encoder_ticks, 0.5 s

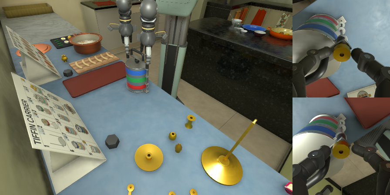R joints 118 29 -125 112 -62 15 -38, 494 -157 1083, 0 0 -100, -89 -46 0, 31, tips 0 -25 145, 23 96 135, 0 24 147, -23 100 131. L joints 106 4 -114 80 -70 20 14, 560 -5 1082, 0 0 -100, 89 46 0, 29, tips 0 25 145, 23 -95 136, 0 -22 146, -23 -97 134. Torso joints 866. Base. Camera 1237 248 1456, -70 -26 -67, -37 93 2
3389,2381,621,3321,1345,2214,1611,31,0,-25,145,23,96,135,0,24,147,-23,100,131,3260,2095,754,2964,1248,2272,2209,29,0,25,145,23,-95,136,0,-22,146,-23,-97,134,866,0,0,2048

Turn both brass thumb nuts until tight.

3380,2385,633,3319,1335,2210,1689,23,0,-22,145,23,103,129,0,21,147,-23,102,130,3268,2089,742,2964,1258,2284,2131,20,0,19,145,23,-103,129,0,-17,146,-23,-103,129,866,0,0,2048
